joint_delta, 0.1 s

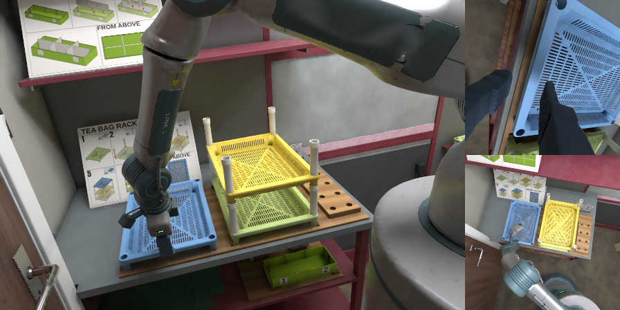R joints -39 59 97 115 -21 26, 563 331 105, 39 -10 -91, 88 -25 41, 40. Torso joints 409. Base. Camera -104 452 612, 81 -41 -42, -49 -87 -10

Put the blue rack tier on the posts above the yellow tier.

R505525480487504509500 B500500500
